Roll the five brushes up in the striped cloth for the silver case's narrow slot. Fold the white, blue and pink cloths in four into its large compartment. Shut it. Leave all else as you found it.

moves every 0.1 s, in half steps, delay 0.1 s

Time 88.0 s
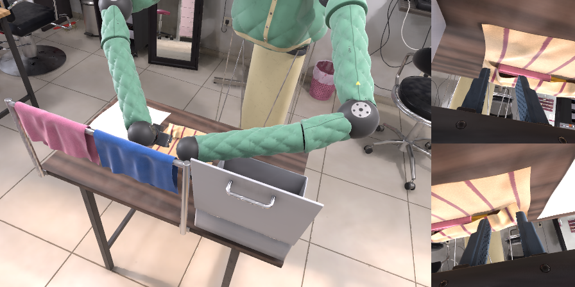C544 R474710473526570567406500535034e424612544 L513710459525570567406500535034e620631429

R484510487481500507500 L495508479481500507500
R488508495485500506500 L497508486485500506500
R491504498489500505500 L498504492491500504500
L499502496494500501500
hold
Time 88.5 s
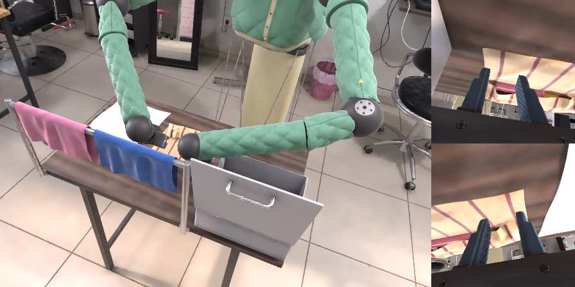C544 R469713469520581554406500535034e422610546 L512713452520581555406500535034e621629428

hold
hold
R501504506 L501502506e486502502
R502510510 L504508509
R502516510 L505514511
R502518508 L505518511
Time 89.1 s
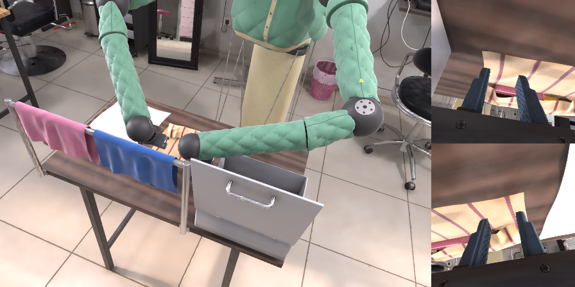C544 R469715469520582554406500535034e422610547 L512714452520582554406500535034e621628428

R501520506 L502520508
R501518504 L501518504
R501514504 L501516504
R501510504e515512486 L501510504
L501504504
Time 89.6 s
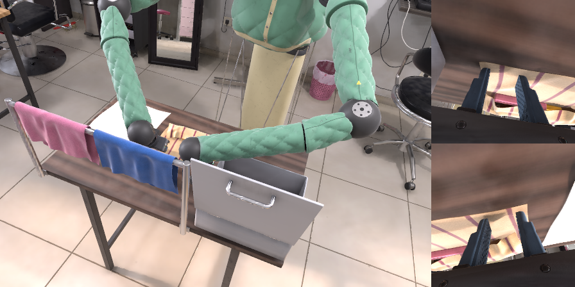C544 R470720470520582554406500535034e423614547 L512720453520582554406500535034e621631429

hold
hold
R502504501500500500497 L497502505500500500497
R504502501 L495502505
R506502500500500500497 L493502506500500500497
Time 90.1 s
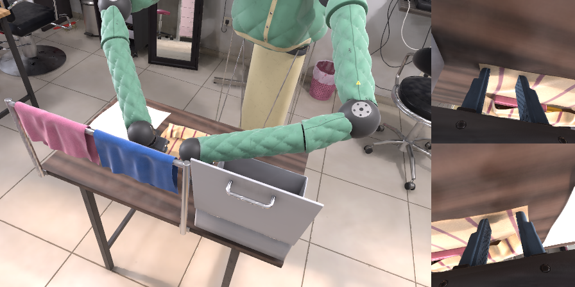C544 R470720470520582554406500535031e423613546 L512720453520582554406500535032e620631429

R508502500 L491502506
R508502500498500500497 L494502508500500500497
R507502502 L494500508
R507502502500500500497 L494500508498500500497
R507502502 L491500506
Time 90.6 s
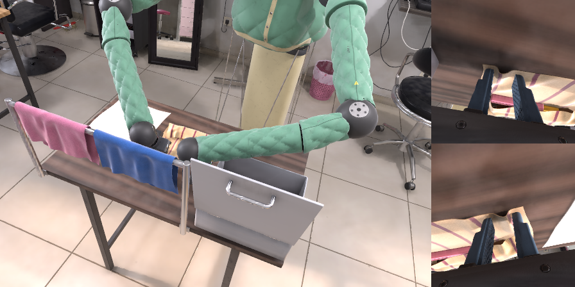C544 R471720469520582554406500535025e424614545 L511720454520582554406500535026e619632429

R505502503500500500497 L495500505500500500497
hold
R501502504498500500497 L501500504500500500497
hold
R501502504500500500497 L501500504498500500497
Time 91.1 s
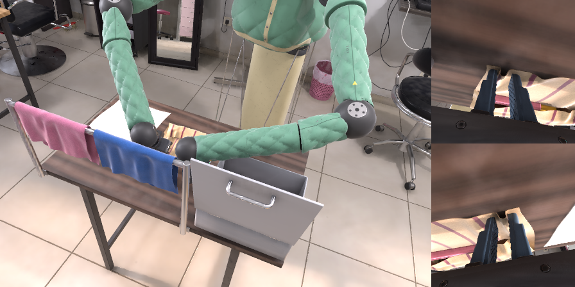C544 R472720469520582554406500535015e424614545 L510720454520582554406500535017e618632429

hold
R499502504500500500497 L500500502500500500497
hold
R499502504498500500497 L500500502500500500497
hold
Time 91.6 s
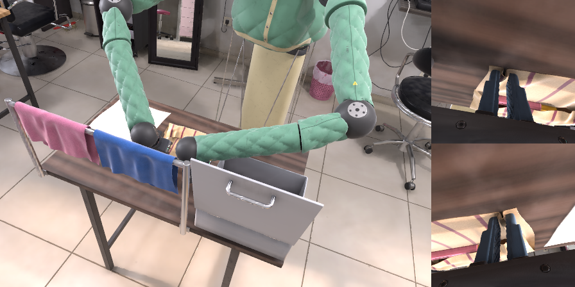C544 R472720469521582554406500535009e424614545 L510720454520582554406500535011e618632429

L500500502500500500497
L501500504498500500500
R499496504497500503497 L501494504496500501500
R500488506493500504500 L501488504492500502500
R500480506489500505500 L500480506488500503500
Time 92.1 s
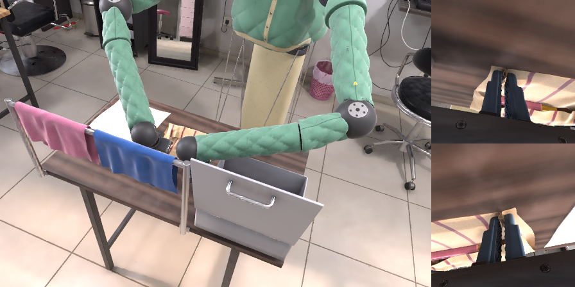C544 R472720469520582553406500535006e424614545 L510720454520582553406500535006e618632429

R501474506487500505500 L500474508487500505500e500478492
R502472508485500506500 L502470510483500506500e504480493
R502472510481500507500 L504468507481500507500e507484494
R505470511479500507500 L505470511479500507500e507484494
R503470512477502508500 L503470514478500510500e506480492
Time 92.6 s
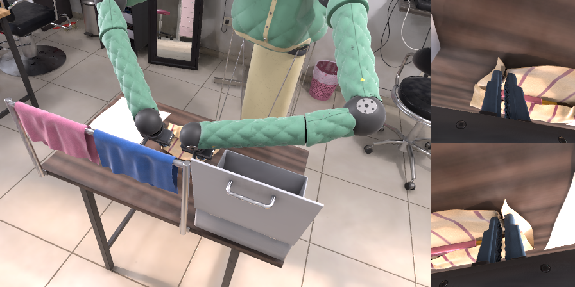C544 R473715470516588544406500535006e418607551 L510715456516589543406500535006e622626427

R504472516475500508500 L504470516476500510500
R504472517475500508500e476472529 L507470519475500508500
R507474521475500508500 L505472521475500508500
R507476521474500511500 L507474521474500511500
R507478521474500511500 L507480521474500511500
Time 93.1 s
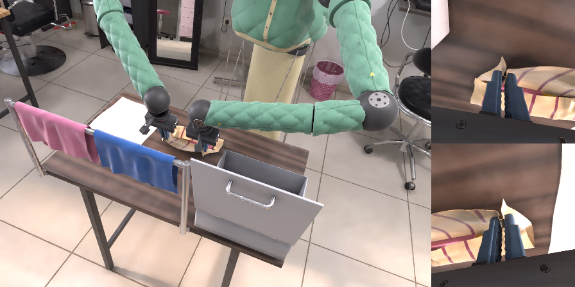C544 R474708474508597521406500535006e410598560 L511707460508597521406500535006e627620425

R507480521475500508500 L507480521475500508500
R506482523475500508500 L506480523475500508500
R508484525473500509500 L508482525474500511500
R508486525473500509500 L509486527474500511500e492496500
R508490525476500510500 L509490527473500509500
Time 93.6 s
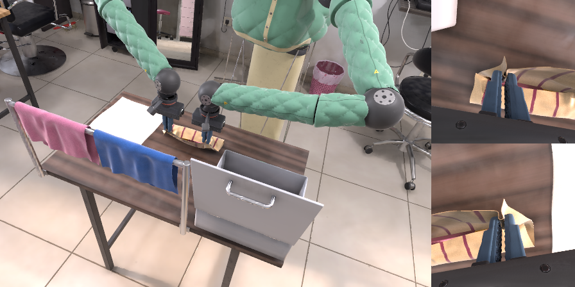C544 R476703479499600497406500535006e404594570 L513702465499600498406500535006e629617424

R509492527474500511500 L509492527473500509500
R511496528474500511500e490514527 L511496528473500509500
R511494528473500509500e491516529 L511494528474500511500
R511494528473500509500e493520529 L511494528474500511500
R509494529474500511500 L511494528473500509500
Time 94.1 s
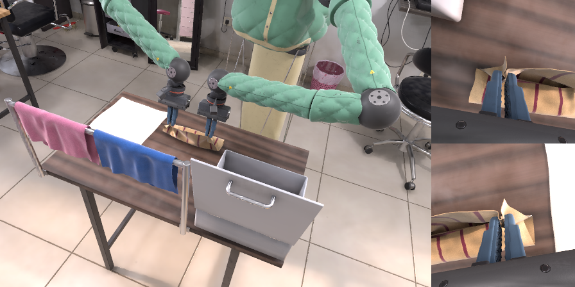C544 R478701485490596474406500535006e401595578 L516701472490596474406500535006e627619425

R511496528474500511500 L511494528473500509500
R511500526475500508500 L509500529475500508500
R508504525473500509500 L511504526476500510500e471522509
R510506524474500511500 L510506524474500511500e469520508
R511510526474500511500 L511510526474500511500
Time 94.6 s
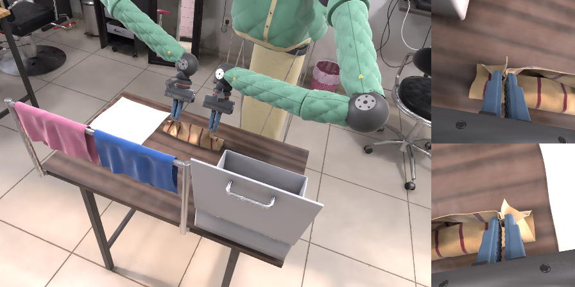C544 R481701492482586452406500535006e399604588 L518701478482586453406500535006e622624426

R510512524474500511500e503544526 L511512526473500509500
R510514524475500508500 L511514526475500508500
R509514520477500508500 L508514523477500508500
R509516518479500507500 L507516519479500507500
R508514515480500509500 L508516515481500507500
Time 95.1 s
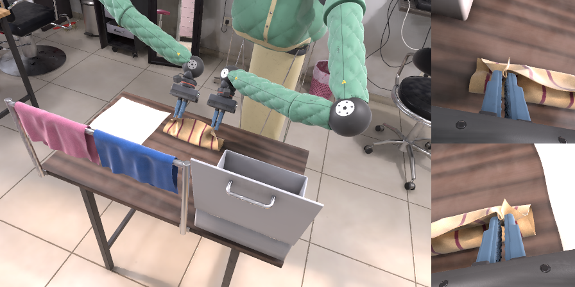C544 R483704498476573436406500535006e399616596 L521704484476573436406500535006e613632430

R505512513482500509500e507532513 L507514513483500506500e476518510
R505512511485500506500e506526509 L507512511483500506500e476514510
R506510509487500505500e506524509 L504510509485500506500e480514509
R506508507489500505500e506522507 L504508507489500505500e485512508
R503504505488500503500e505516505 L504508507491500504500
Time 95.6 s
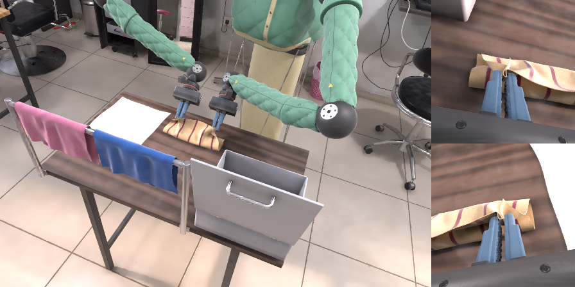C544 R484709501472560425406500535006e401625600 L522708488472560425406500535006e607638433

R503504505490500502500 L503506505493500504500
R503502503493500504500 L503502503493500504500
R502500501 L502500501
hold
hold
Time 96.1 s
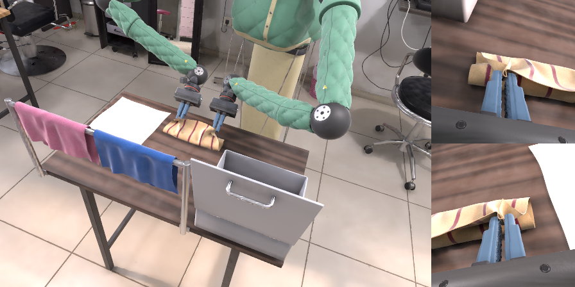C544 R484710502470553421406500535006e402628602 L522710489470553421406500535006e605640435

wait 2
R504498501 L504498499
R506498500
hold
R504496499
hold
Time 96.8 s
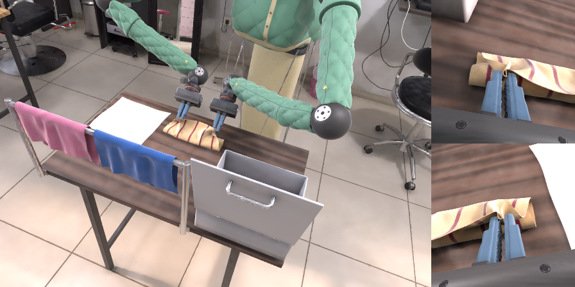C544 R485710502470553421406500535006e403629602 L522710489470553421406500535006e605640434

hold
hold
R502498501500500500524 L502498501500500500524
hold
hold
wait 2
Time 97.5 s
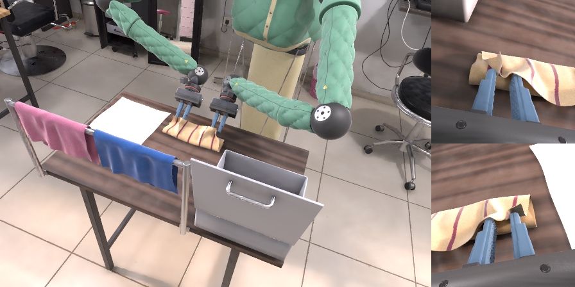C544 R485710502470553421406500535029e403629602 L522710489470553421406500535030e605640434

hold
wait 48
R505496513 L508496515
R510496524 L513496528
R513496528 L514496531501500498500e491510506
R513494526 L510494524503502497500e494500501
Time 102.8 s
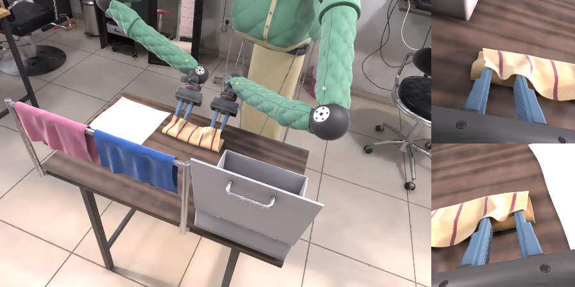C544 R486710504470553421406500535030e402629603 L523710491470553421406500535030e605642435

R506492517506500499500 L505490513508504492500e502488493
R502490508511500495500 L504486507514506488500e511480487
R499482502515500494500 L503480503515506486500
R497476505519500493500e487458491 L502474501516508483500
R496470507521500493500e485450489 L499468502518510483500
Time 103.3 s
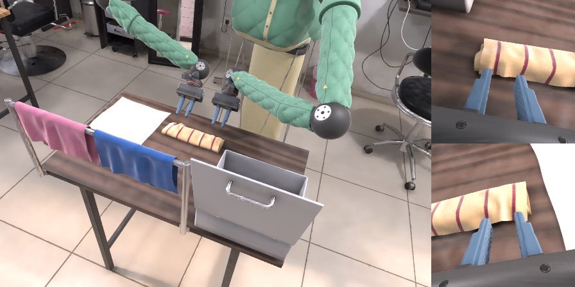C544 R487708508472559425406500535030e401627605 L525707495472562427408505539030e605640434

R494468508521500493500e482446494 L499468504520510480500
R490470511523500492500e485448498 L499474504520512480500
R488474509523500492500e485446498 L497480505518516481500
R482480509523500492500e486448502 L495486503514520482500
R473482507523500492500e485444506 L492486500510522483500
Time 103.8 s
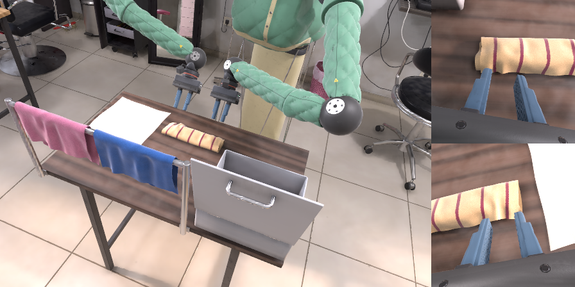C544 R484701510476574438406500535030e397614604 L524701496477578441414512550030e608630430

R464482505522500490500e486440512 L489486499511524485500
R455482501522500490500 L487486499511524485500
R448482499523500492500 L487488497510524483500
R444484498523500492500 L487490497510524483500
R439486497523500492500e491442513 L484488496511522485500
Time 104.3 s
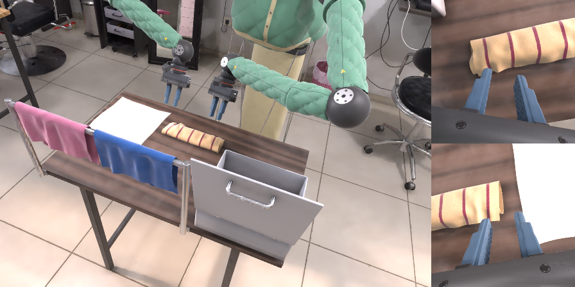C544 R473697511483587454406500535030e393599608 L520698495478586454430519569030e608620426

R437488495523500492500e493442506 L485490498511522485500
R434488494523500492500e495446503 L484490496512524482500
R436488494523500492500e498456499 L484492494512524482500
R440490493523500492500e500462492 L482492494511524485500e499478494
R442494490523500492500e502468483 L484492496511524485500e486466495
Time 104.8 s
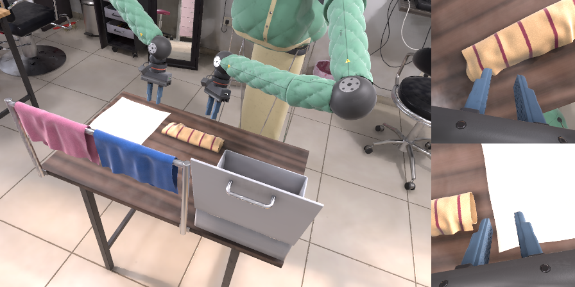C544 R456695510490596473406500535030e392585612 L516696494483593467449520584030e606610423

R444498492523500492500e502476477 L486494493510524483500e480460495
R448498491523500492500e503482472 L486494493510524483500e481466497
R450498490523500492500e504488468 L486498495511526485500e487476497
R453498487523500492500e505494464 L486498495510526489500e489480499
R453498485523500492500e506498459 L488498495508526492500e491480498
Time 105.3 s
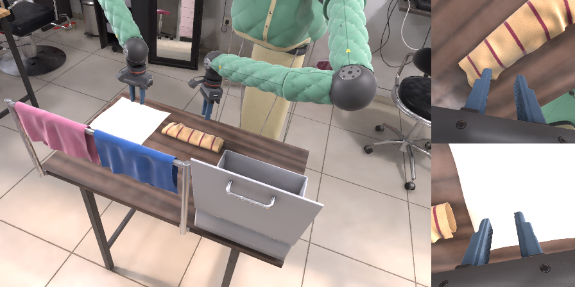C544 R441695507498600493406500535030e392578609 L511696492491597479473518595030e603602422

R452500483521500493500e506502459 L488500495508528492500
R452500481521500493500 L488500495509530494500
R454502483521500493500 L488500493507528494500
R456502482521500493500 L490502494507526494500
R458502482519500493500 L488500495507526494500
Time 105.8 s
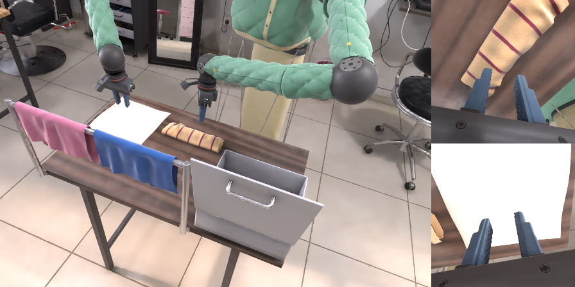C544 R428696502505599513406501535030e393577601 L507696490494599488499512599030e601597422

R462502481517500496500 L491500496507524496500
R466502482517500496500e514514443 L491500496507520496500
R469502483516500496500 L493500496505518497500
R471502485514500497500 L495502495505518497500
R474500486511500495500 L495500497503516497500e488490501
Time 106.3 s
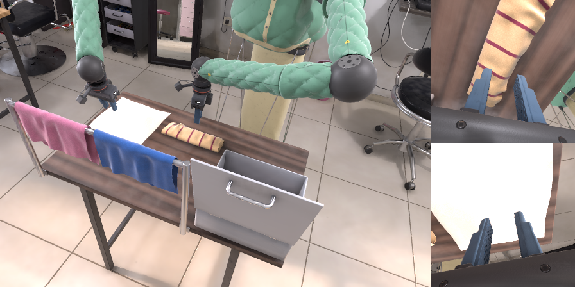C544 R417697497511595529406500535030e396580590 L504697489497600495520505598030e599595422

R478502487509500496500 L496502499503514497500
R481502490510500498500 L495500497503512497500
R485502491508500498500 L497502497503510497500
R489500490506500499500 L500500498502508500500
R492500494506500499500 L500500500502506500500
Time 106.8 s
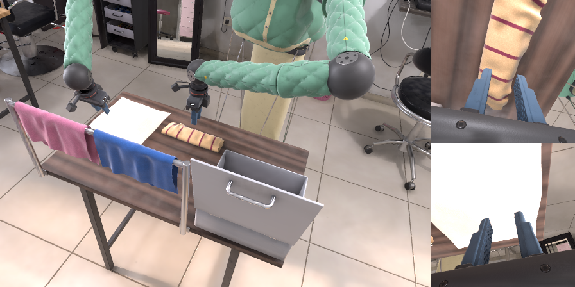C544 R411698494515592537406501535030e398583583 L502698488500600499532501595030e597593422

R496498499
R500498500 L502498501500502500500
L502496501
hold
L502498500500500500540
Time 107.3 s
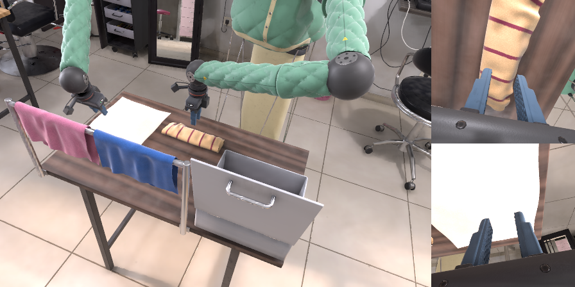C544 R409699493516590540406501535030e399584581 L502698488500600500535500594030e597593422

L502504500500500500540
L502512501500500500540
L502516501500500500540
L500518502500500500528
L500520502
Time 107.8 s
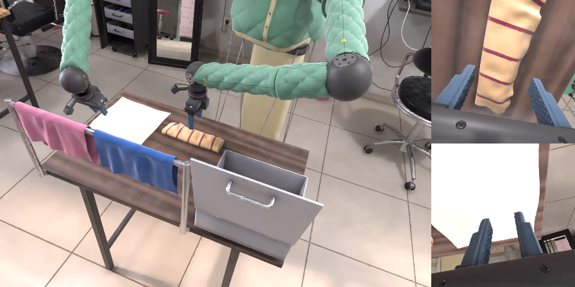C544 R409699492516590540406501535030e399584581 L502700488500600500535500594072e596595422

L502520501
L502514501
L502510501
hold
hold
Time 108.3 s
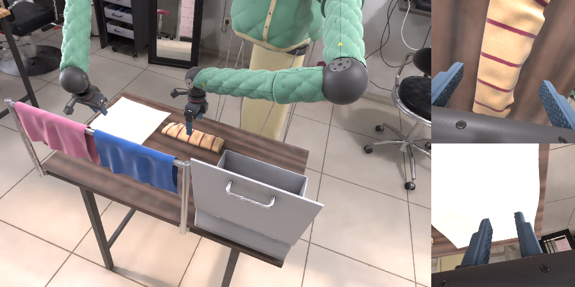C544 R409699493516590540406501535030e399584581 L501705488500600500535500594098e596598423

hold
L502510500
L502524500
L502536501
L502540501e489526507
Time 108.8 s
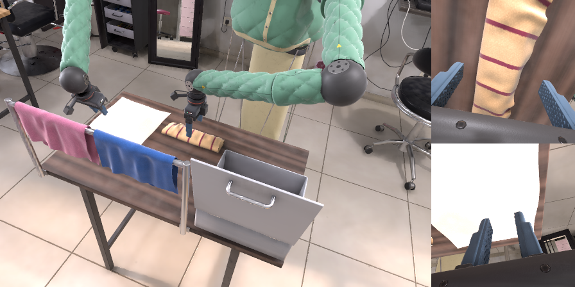C544 R409699493516590540406501535030e399584581 L501708488500600500535500594098e595600423

L502544501e487526507
L502540500
R502496501 L504534501
L502524501
L502512501
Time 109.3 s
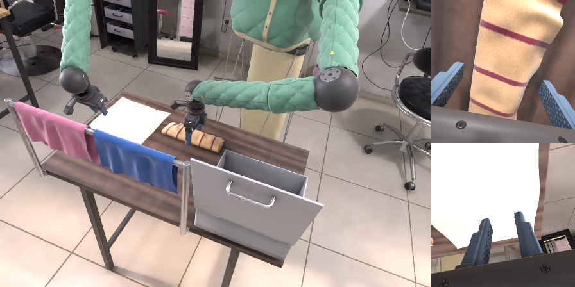C544 R409699493516590540406501535030e399584581 L501719488500600500535500594098e594606425

hold
hold
L502496500500500500494
hold
hold
L502498501500500502494
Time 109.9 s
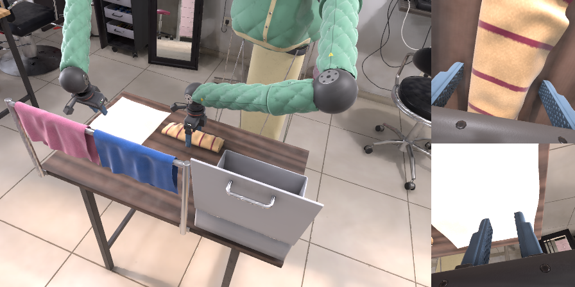C544 R409699493516590540406501535030e399584581 L501721488501600500535500594098e593607425

hold
L502498501500500500494
hold
L502496501500500500494
hold
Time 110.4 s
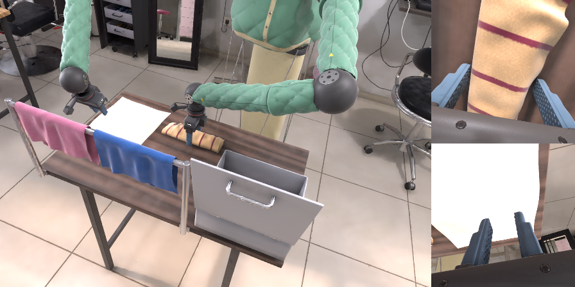C544 R409699493516590540406501535030e399584581 L501721488500600500535500594082e594608425

L502498500500500500494
hold
L502498501500500500494
hold
L502498501498500500494
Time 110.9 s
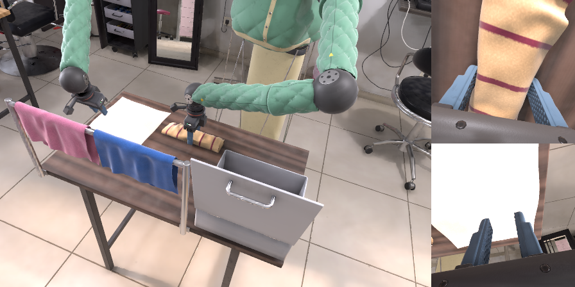C544 R409699493516590540406501535030e399584581 L501721488500600500535500594064e594608425

hold
L502496501500500500494
hold
L502498500500500500494
hold
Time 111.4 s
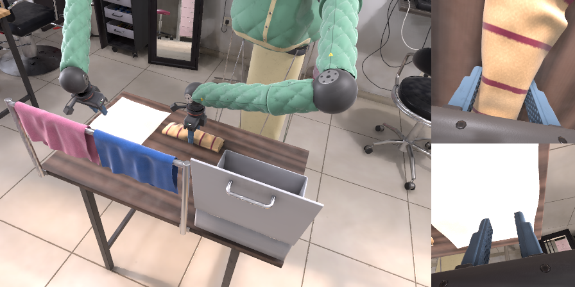C544 R409699493516590540406501535030e399584581 L501721488500600500535500594052e593608425

L504498501500500502494
hold
L502498500500500500494
hold
L502498500500500500494
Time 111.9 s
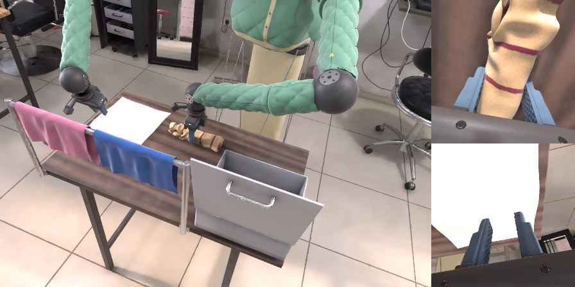C544 R409699493516590540406501535030e399584581 L501721488500600500535500594044e594608425

L502498501
hold
hold
hold
hold
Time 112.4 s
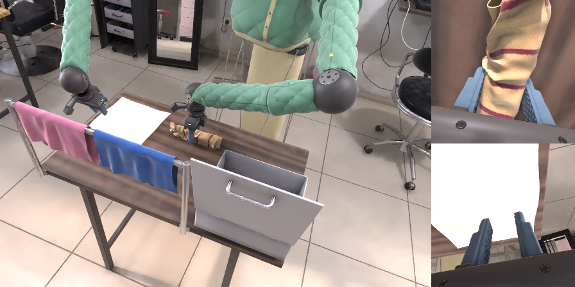C544 R409699493516590540406501535030e399584581 L501721488500600500535500594044e594608425

hold
hold
hold
hold
hold
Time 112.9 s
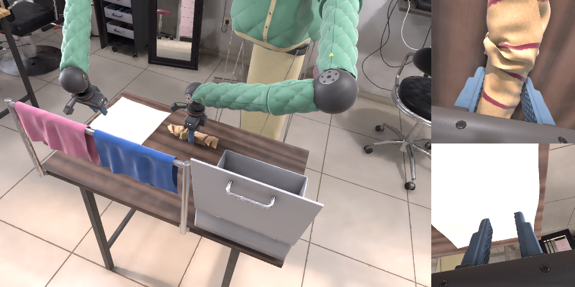C544 R409699493516590540406501535030e399584581 L501721488500600500535500594044e594608425

hold
hold
hold
hold
hold
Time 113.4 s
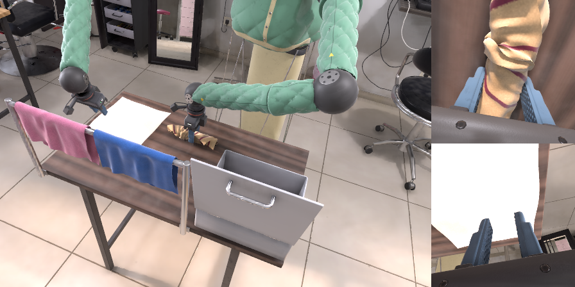C544 R409699493516590540406501535030e399584581 L501721488500600500535500594044e594608425

hold
hold
hold
hold
hold
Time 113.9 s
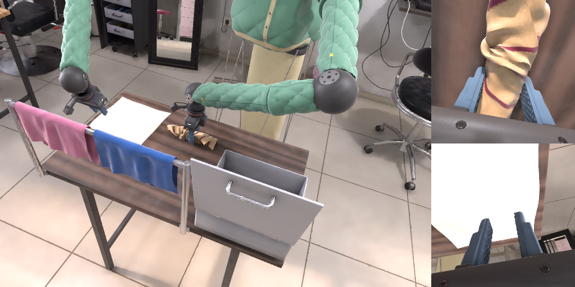C544 R409699493516590540406501535030e399584581 L501721488500600500535500594044e594608425

hold
hold
hold
hold
hold
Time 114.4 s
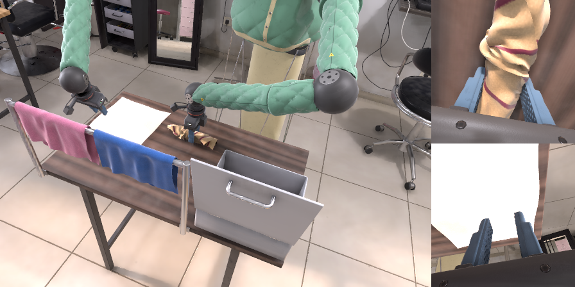C544 R409699493516590540406501535030e399584581 L501721488500600500535500594044e594608425

hold
hold
hold
hold
hold
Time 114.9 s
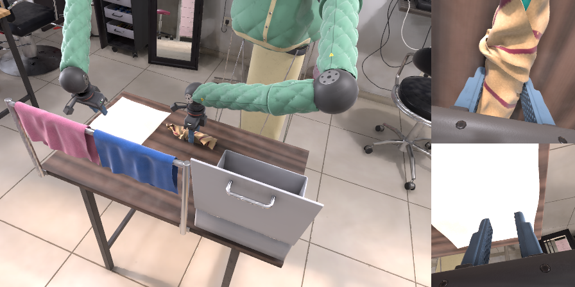C544 R409699493516590540406501535030e399584581 L501721488500600500535500594044e594608425

hold
hold
hold
hold
hold
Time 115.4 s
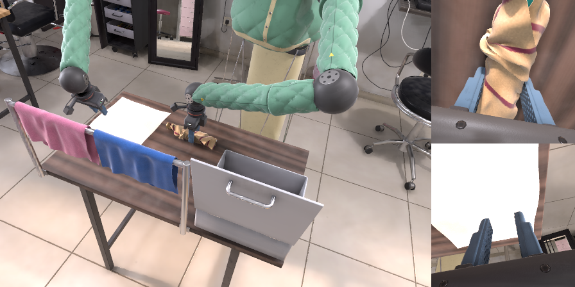C544 R409699493516590540406501535030e399584581 L501721488500600500535500594044e594608425

L502500501500500500504
hold
L502500500500500500500
hold
L504494499
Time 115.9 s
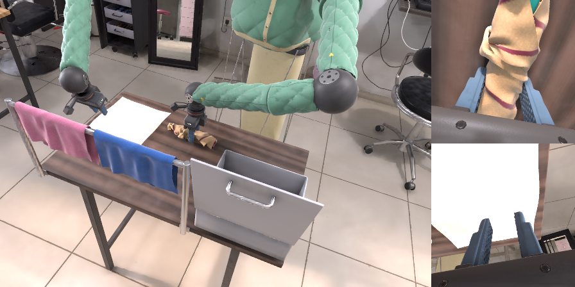C544 R409699493516590540406501535030e399584581 L501721488500600500535500594043e594608425

L504482499
L501470498
L501460498e499478496
L504452499e500468494
L506446500500500500504
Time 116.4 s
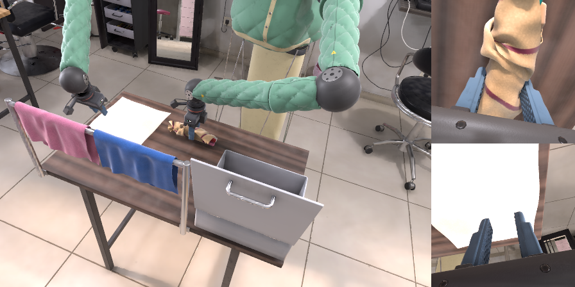C544 R409699492516590540406501535030e399584581 L501717488500600500535500594042e594604424

L507440496
L510430491
L518426483
L528426474
L534432464e552454487
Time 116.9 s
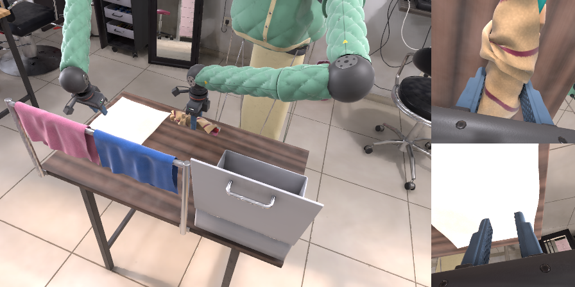C544 R409699493516590540406501535030e399584581 L503702486500600500535500594042e599594422

L538444461e549462491
L539462459e552474493
L539476459e550486495
L542486456e553492497
L544488454e555492498
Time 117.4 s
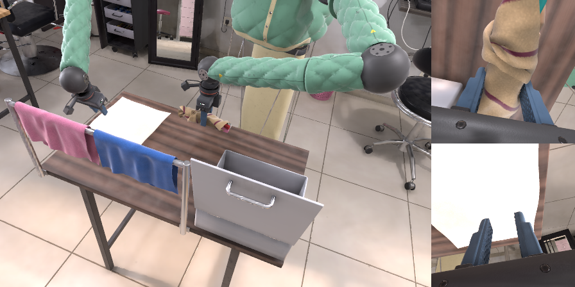C544 R409699493515590540406501535030e399584581 L511688477500600500535500594042e615585419

L548490453e558494500
L551490448e562492501
L553492447e565494502
L552492445e561496505
L554492443e564496506
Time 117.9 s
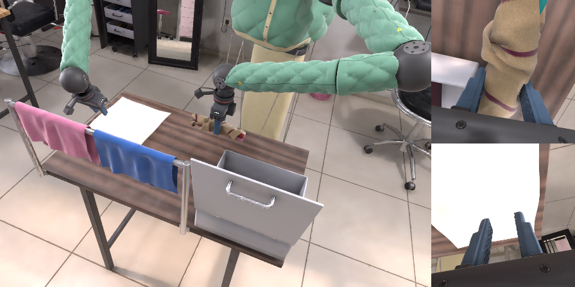C544 R410699492515590540406500535030e399584581 L525686463500600500535500594042e633581419

L555492441e566494508
L554494445e562496509
L554494443e558496510
L554496445e554498511
L554496445e555500513
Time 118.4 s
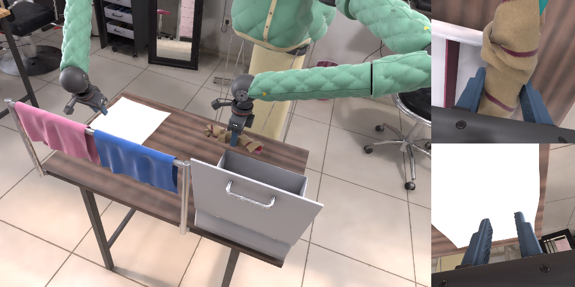C544 R410699492515590540406500535030e399584581 L539684447500600500535500594042e653579422

L549496448e546502511
L546498453e540502510
L541500459e531502509
L538504463e522504507
L533506469e518506506
